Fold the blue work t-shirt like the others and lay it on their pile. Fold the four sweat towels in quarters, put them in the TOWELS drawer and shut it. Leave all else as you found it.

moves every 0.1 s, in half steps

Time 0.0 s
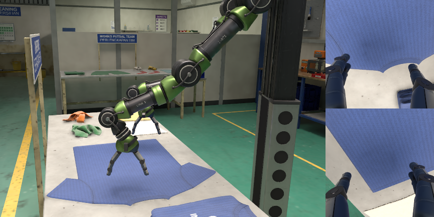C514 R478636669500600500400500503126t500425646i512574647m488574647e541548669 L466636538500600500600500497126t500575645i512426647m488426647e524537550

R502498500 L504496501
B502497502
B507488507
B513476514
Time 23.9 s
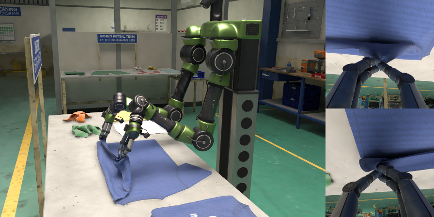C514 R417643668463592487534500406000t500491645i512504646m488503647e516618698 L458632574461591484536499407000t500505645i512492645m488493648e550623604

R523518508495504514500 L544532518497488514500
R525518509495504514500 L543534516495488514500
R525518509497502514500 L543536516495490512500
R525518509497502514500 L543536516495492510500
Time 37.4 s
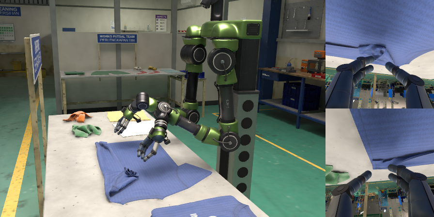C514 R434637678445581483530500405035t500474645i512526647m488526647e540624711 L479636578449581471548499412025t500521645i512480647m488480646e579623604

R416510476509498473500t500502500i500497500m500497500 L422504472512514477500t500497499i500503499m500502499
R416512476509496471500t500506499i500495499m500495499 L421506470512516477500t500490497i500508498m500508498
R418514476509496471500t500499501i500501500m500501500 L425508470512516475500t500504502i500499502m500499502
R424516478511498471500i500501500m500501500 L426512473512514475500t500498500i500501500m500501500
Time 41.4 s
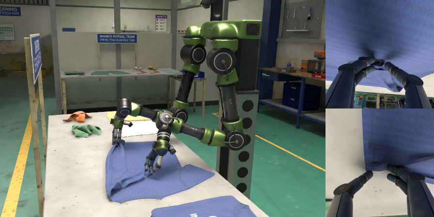C514 R432655679479598493532500405030t500476645i512523647m488523646e524621703 L489653579460590483539500408020t500519645i512482647m488482647e588621605

R519500508500500504500 L527500509497498506500
R516500506 L523500506
R514502505500500502500 L520500506500498504500
R510500503 L512498503
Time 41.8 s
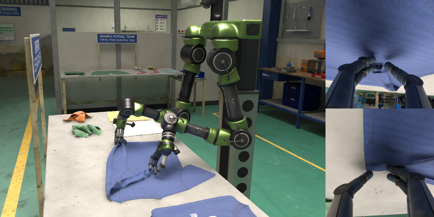C514 R435655680478597492532500405030t500476645i512523647m488523646e528622705 L493653580458589481540500408020t500519645i512482647m488482647e594620604

hold
hold
hold
R496500500 L504494500
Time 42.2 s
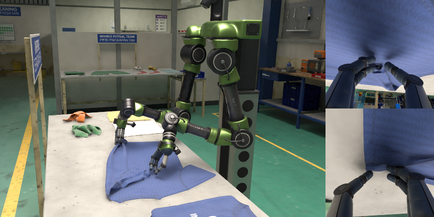C514 R435655680477597492532500405030t500476645i512523647m488523646e528622705 L493653581457589481541500409020t500519645i512482647m488482647e595619604

R488500497 L504488500498498502500
R476500496i500499500 L506482501498496504500
R469498493500500498500 L506476501498494504500
R465498492 L508472501498494504500
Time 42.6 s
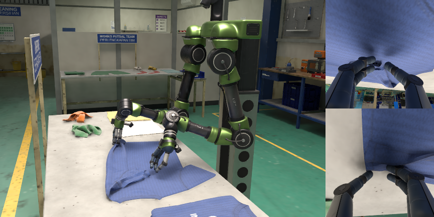C514 R431655679478597492532500405030t500476645i512523647m488523646e525621704 L494650580456588479543500410020t500519645i512482647m488482647e595619604

R463498492 L508470501498494504500
R463500492502500498500 L508470501498494504500
R463500492 L508470501498494504500
R463498492i500501500 L508470501498494504500
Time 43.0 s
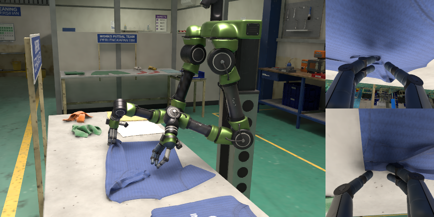C514 R424655678479598493532500405030t500476645i512522647m488523646e518619701 L495645580455586476546500411020t500519645i512482647m488482647e595619603

R463498492500500498500 L508472501498496504500
R469498493 L506476501500496504500
R476500496 L506482503
L504488502500498502500
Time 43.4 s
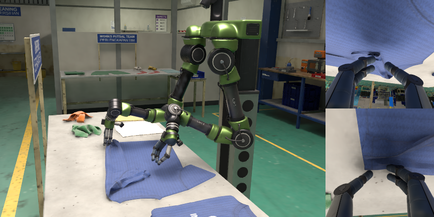C514 R419655677481598493532500405030t500476645i512523647m488523646e513617699 L496641580454585475548500412020t500519645i512482647m488482647e595619602

R496498500
hold
L502498500
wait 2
R502494500 L502494500
R502482500e498482500 L502482500e498482500
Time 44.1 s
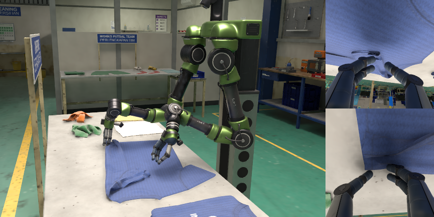C514 R418655676480598493532500405030t500476645i512523647m488523646e512617699 L496640581454585475548500412020t500519645i512482647m488482647e595619602

R502464500e498464500 L502464500e498464500
R500448502e498448500 L502448500e498450500
R502442502e498446500 L502442500e498448500
R502446502e498446500 L502446502e498448500
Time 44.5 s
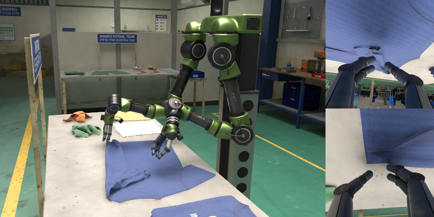C514 R418647677480598493532500405030t500476645i512523647m488523646e512610699 L496633580454585475548500412020t500519645i512482647m488482647e595612602

R502460500e500456500 L502460502e500456500
hold
L502494500
hold
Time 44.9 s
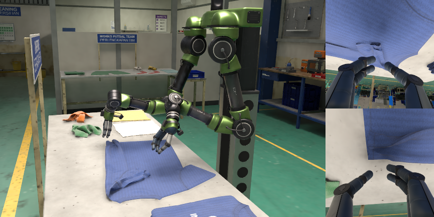C514 R418643676481598493532500405030t500476645i512523647m488523646e512604699 L496628581454585475548500412020t500519645i512482647m488482647e595607602

hold
hold
B498502500
B489508498
B477517495
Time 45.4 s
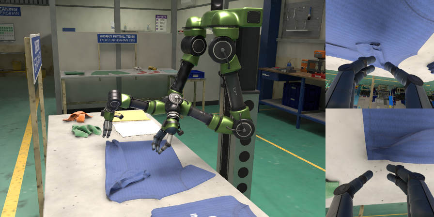C514 R420643676481598493532500405030t500476645i512523647m488523646e514604698 L497628580454585475548500412020t500519645i512482647m488482647e597607601

B466526492
B460530491
B459530492
B465525493
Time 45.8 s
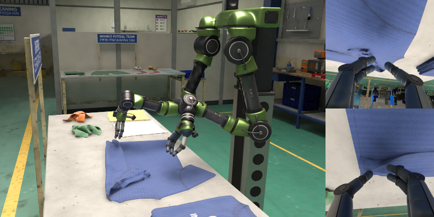C514 R440642671480598494530500405030t500476645i512523647m488523646e533605691 L515628573453585476546500411020t500519645i512482647m488482647e614607592

B477517495
B490507497
hold
hold
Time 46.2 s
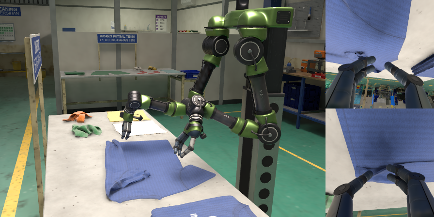C514 R446642669480598494529500404030t500476645i512523647m488523646e540604688 L520628570453585477545500411020t500519645i512482647m488482647e619607588

hold
hold
hold
hold
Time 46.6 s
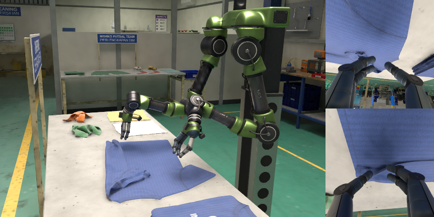C514 R446642669480598494529500404030t500476645i512523647m488523646e540604688 L520628570453585476545500411020t500519645i512482647m488482647e620607589

hold
hold
hold
hold
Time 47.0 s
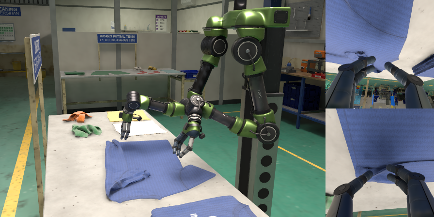C514 R445643669480598494529500404030t500476645i512523647m488523646e540604688 L520628570453585476545500411020t500519645i512482647m488482647e620607589

hold
hold
R510498505500496500500t500497500i500503500m500503500 L506500502500506498500t500508500i500491500m500492500
R517500509502492498500 L510504505498510496500
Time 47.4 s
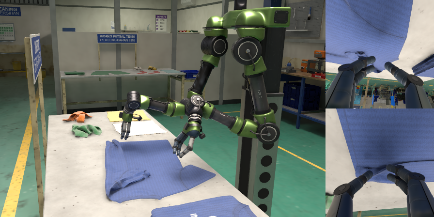C514 R446642669480598494529500404031t500476645i512524647m488524646e540604688 L520628570453585477544500410023t500521645i512481647m488481647e620607589

R527500514502486498500t500497500 L516506505498516492500
R535500516502482498500 L522508507499522490500i500497500
R543500519502478498500 L526510508497528488500
R551500521504474496500 L527512510497532488500
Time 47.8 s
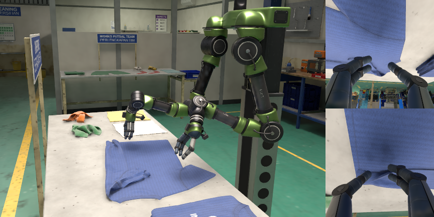C514 R451643672482598493538501408036t500473646i512526647m488526646e546607691 L523630571456588481533497406036t500527645i512474647m488474647e624605588

R557500524504470496500 L531514512497536486500
R561500526506468496500 L533514514497538484500
R564502528506466496500 L535514514495540482500
R564500528506466496500 L537514512495542482500
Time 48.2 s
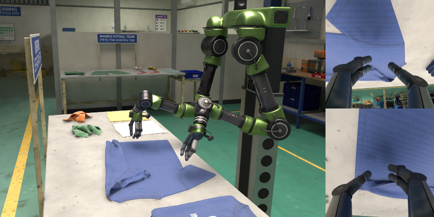C514 R461643676486599493555502416037t500473646i512526647m488526646e557610695 L528632574461591489511493401036t500527645i512474647m488474647e632602588

R564500528504466496500 L537516512495542482500
R564502528504466494500 L537518512497542484500
R566502528504468494500 L535518514497542484500
R566502528506466494500 L535516514497542484500
